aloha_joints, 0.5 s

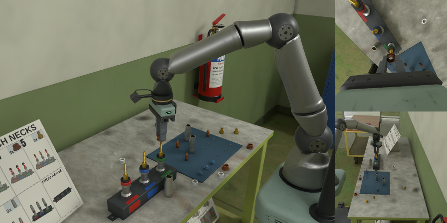R joints -29 20 11 96 -4 64 -19, 439 308 1010, 0 0 -100, 87 -50 0, 21. Torso joints 461. Base. Camera -137 1035 1525, 55 -72 -42, -79 -61 2
[-0.502, 0.349, 0.195, 1.679, -0.074, 1.119, -0.333, 0.19, 0.461, 0.000, 0.000, 0.000]

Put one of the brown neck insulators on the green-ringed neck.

[-0.505, 0.401, 0.191, 1.745, -0.089, 1.004, -0.322, 0.00, 0.461, 0.000, 0.000, 0.000]
